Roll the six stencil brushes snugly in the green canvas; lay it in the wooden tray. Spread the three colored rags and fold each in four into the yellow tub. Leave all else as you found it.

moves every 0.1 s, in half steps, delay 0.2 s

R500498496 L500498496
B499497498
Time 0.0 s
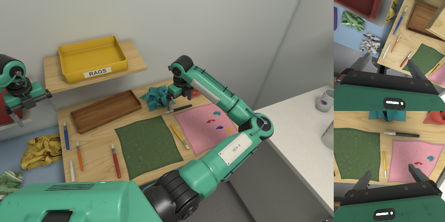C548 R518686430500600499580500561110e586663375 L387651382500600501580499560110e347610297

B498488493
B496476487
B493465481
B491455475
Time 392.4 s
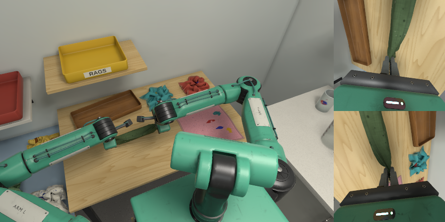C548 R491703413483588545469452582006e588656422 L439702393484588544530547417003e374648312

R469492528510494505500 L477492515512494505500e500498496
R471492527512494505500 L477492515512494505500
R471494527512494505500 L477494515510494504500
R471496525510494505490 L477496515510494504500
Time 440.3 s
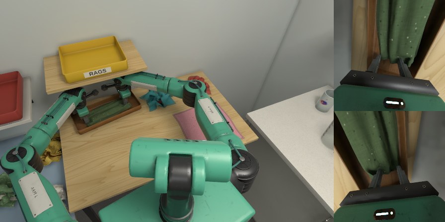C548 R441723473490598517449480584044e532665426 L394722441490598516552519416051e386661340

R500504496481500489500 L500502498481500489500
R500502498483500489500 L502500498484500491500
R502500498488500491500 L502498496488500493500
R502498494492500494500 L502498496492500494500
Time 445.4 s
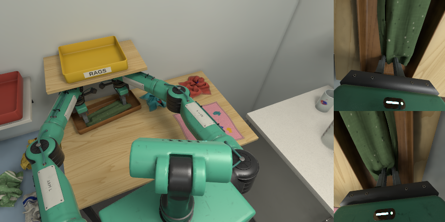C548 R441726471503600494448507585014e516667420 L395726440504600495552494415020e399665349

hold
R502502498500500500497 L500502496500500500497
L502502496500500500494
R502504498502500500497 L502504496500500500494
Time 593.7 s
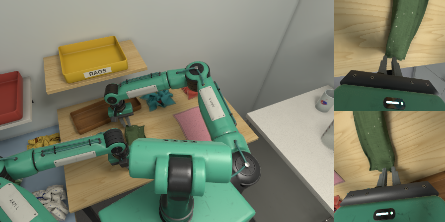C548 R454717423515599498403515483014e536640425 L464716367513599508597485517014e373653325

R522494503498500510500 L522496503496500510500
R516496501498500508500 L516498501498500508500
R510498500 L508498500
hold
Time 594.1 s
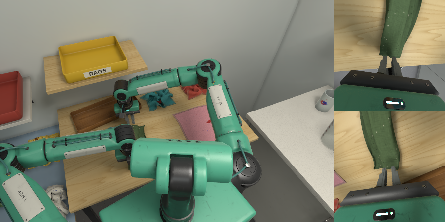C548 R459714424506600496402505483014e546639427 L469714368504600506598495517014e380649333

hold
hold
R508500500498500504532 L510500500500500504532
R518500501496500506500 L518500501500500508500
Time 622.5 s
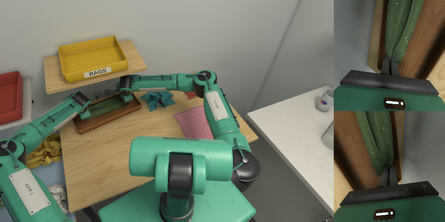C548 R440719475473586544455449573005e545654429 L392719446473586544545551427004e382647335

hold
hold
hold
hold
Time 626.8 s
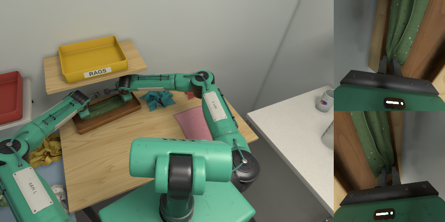C548 R439720477473586544455448573015e542654428 L391719448473586544545551427015e383647336

hold
hold
hold
hold
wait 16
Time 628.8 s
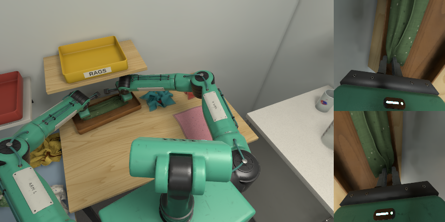C548 R439720477473586544455448573015e542654428 L391719448473586544545551427015e383647336

hold
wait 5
R502490494502500502500 L504492496504500502500
R504482490506500504500 L506484492506500504500
R507476488508500508500 L507476486510500505500
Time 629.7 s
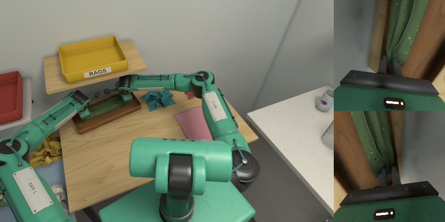C548 R439720477473586544455448573015e542654428 L391719448473586544545552427015e383647336

R509472484510500507500 L509472482512498507500
R511470481512500507500 L511472481512498507500
R509472480514498509500 L511474481512500507500
R511476479514498509500 L511476479514500507500
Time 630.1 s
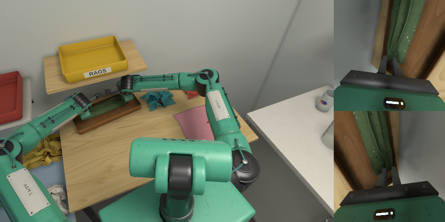C548 R441715474469581550458441569015e547652429 L393715445469581550542559431015e381643333

R513478477512500507500 L513478477514500507500
R513478477510502507500 L513478475512500507500
R513478477510500507500 L515478475510500507500
R515478477508500506500 L515480475506500506500
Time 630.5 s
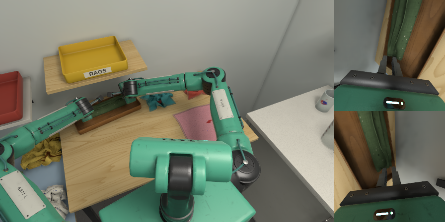C548 R443710470464573558462432563015e553650429 L395710441465573558539568438015e378640329

R515480475506500502500 L515482477504500504500e498486492
R513482475504500502500e512492499 L515484477504500502500
R513486477504500502500e512492499 L513484477504500502500
R511490481504500502500e508494500 L511488481502500502500
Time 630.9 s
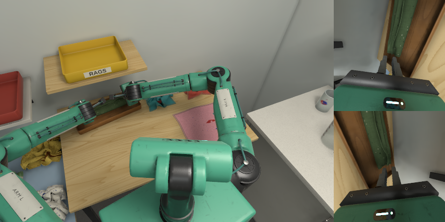C548 R446706465462569562464427559015e558649429 L398706437462569562536573442015e376637326

R507494486 L507492486502500502500
R504496494
hold
hold
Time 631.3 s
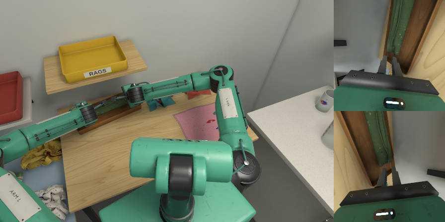C548 R448705462461567563465426557015e560647429 L400704433461567563535574443015e375635324

R513492479498500498507 L515494479498500498507
R528488459496500498500 L530488458496500498500
R541484438494500496500 L543482440494500496500
R546484424492500494500 L550484425492500494500e493478480
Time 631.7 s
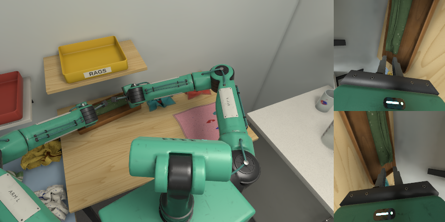C548 R450704460462568562464427558022e561647429 L402704431462568562536573442022e375634323

R548488418492500494500 L548488418492500494500e493476476
R546492416492500494500e524484495 L542492416490500495500e491480474
R546496414484500491500e518482495 L536496412483500489500e489482471
R544498414475500485500e512480495 L532498410477502485500
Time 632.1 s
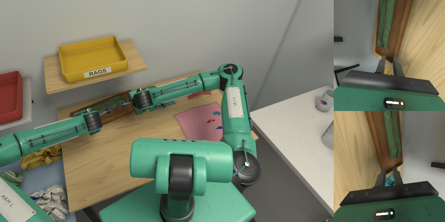C548 R460701443464573558462431562022e569644428 L412701415464572559538569438022e373630318

R542500412469498484500 L527500407475502483500
R542500412469498484500 L523500405473502481500
R542500412469498484500 L523500405473500479500
R542502410469498484500e504490498 L525502407473500479500
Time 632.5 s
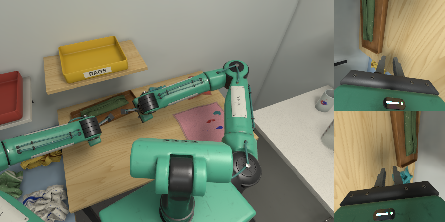C548 R469701425471585544456448573022e573640427 L418701395473584547544554428022e369626310

R544504412471500485500e504492498 L530504408475502481500
R546506416473500487500e506500498 L536504410475502483500
R550510415475500487500e510504500 L544508414475500483500
R550514415475500487500e506506500 L548512418477500483500
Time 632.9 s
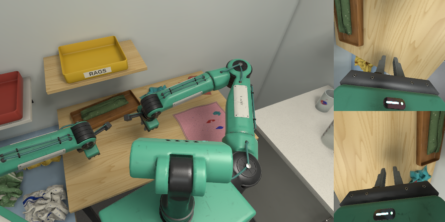C548 R479702407481595525450469581022e575638427 L424701376486594530549533419022e365626301

R546514422477500489500 L548516424477500485500
R543514430479498489500 L545516432479500487500e500504504
R535512446486498491500 L537512448483500489500
R526510463490500495500 L528508465490500493500
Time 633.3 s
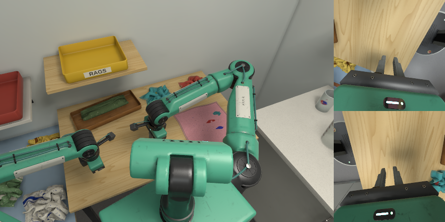C548 R489705390489599509448487585022e577639426 L434704359497599514552513415022e363627297

R513506479 L515504481
L506500494498500498500
hold
L500500498
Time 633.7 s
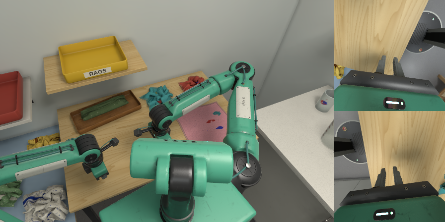C548 R493707383492600502448494585022e578641427 L439706352501600508552506415022e363627298

hold
hold
L502498498
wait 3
B499495499
B497485496
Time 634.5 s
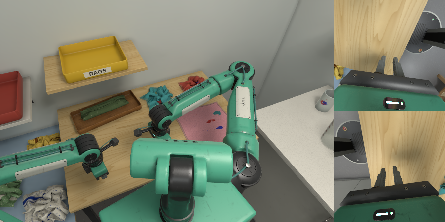C548 R493707383493600502448494585022e578641427 L439706352502600507552505415022e363628298

L506498500 B495474493
B493464491
B492456489
B490448487
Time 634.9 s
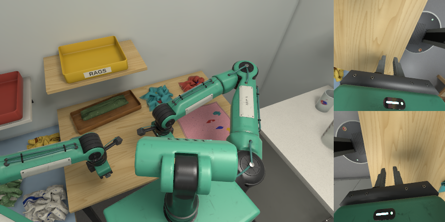C548 R499707385493600502449494586022e585641428 L444706355502600507551505414022e369628302

B488442484
R504498498 B487438484
B487435483
B487433482
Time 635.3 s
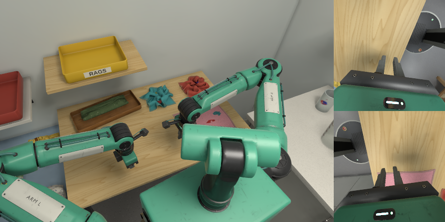C548 R524707393493600502452494588022e611641433 L469706365502600507548505412022e391628315

B487434482
B487437483
B488440484
B489446486
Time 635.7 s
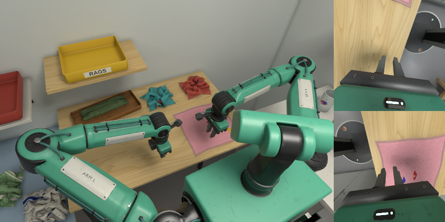C548 R558707403493600503457494590022e647641437 L501706378502600507543505410022e420628332

B491453488
B492461490
B494470492
L496500496 B496481495
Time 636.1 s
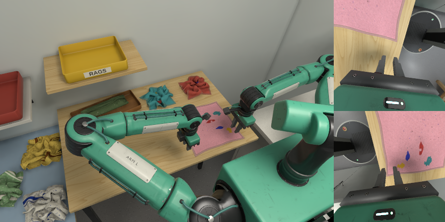C548 R587707409493600503461494592022e676641439 L528706386502600507539505408022e445628344

B499492497
hold
hold
hold
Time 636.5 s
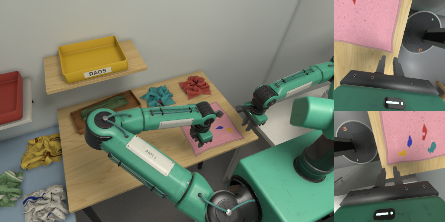C548 R598707411493600503462494592022e687641440 L539706389502600507538505407022e455628348

hold
hold
hold
hold
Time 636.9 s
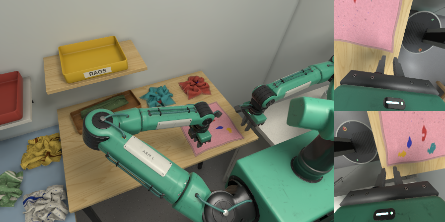C548 R597707410493600503462494592022e687641440 L538706389503600507538505407022e455628348

R502514498500500498500 L502514496500500502500
R506532498502500496500 L504532492
R508550500502500496500 L506550492498498504500
R508560498502500494500 L504560492498498506500
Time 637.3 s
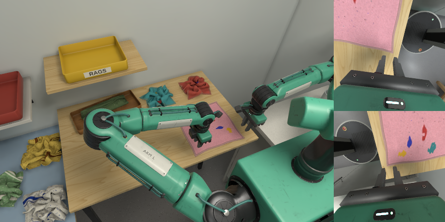C548 R597708410494600503462495592022e687642440 L538707389502600507538505407022e455628349

R506562498 L504560494498500506500
R502556498502500496500 L502556494e513524527
R502542498 L500542496e507520516
R502530498 L500528496
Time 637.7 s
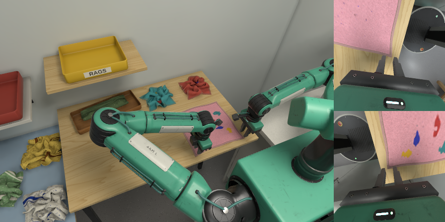C548 R598720411497600504462495592022e685648442 L539719388499600505538505408022e457634356

R500514498 L500514498
hold
hold
hold
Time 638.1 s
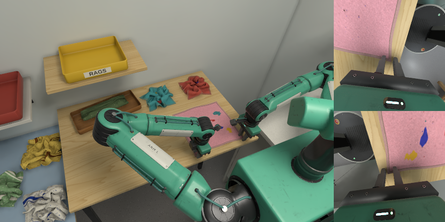C548 R598727410498600505462495592022e683652443 L539727387498600505538505408022e458637358

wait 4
R502500498
L500500500
R500502498 L500502500
L502504498
hold
R500500498 L500502498
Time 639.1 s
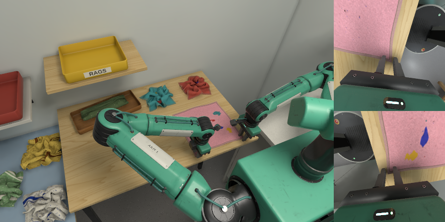C548 R599728410498600505462495592022e683653443 L539727388498600505538505408022e458638358

R500502498 L500504498
hold
R502502498 L500502498
hold
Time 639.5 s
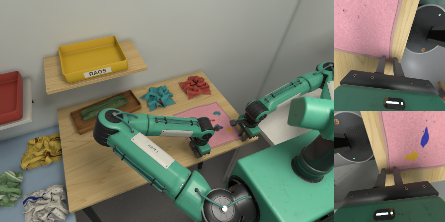C548 R598728411498600505462495592022e683653443 L539728388498600505538505408022e458638358

hold
R500502500500498500497 L500502498500498502497
R500502500502498500500
R500500502502500502497 L500502500500498502497
R500502502502500502500
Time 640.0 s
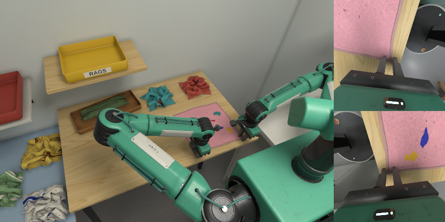C548 R598728410498600505461495592019e683653443 L539728388498600505538506408019e458638359

R500502502502500502497 L498502502502500500497
R500502502
R498502504502500500497 L498502502502500502497
R498502504504500500500 L498504502502500502500
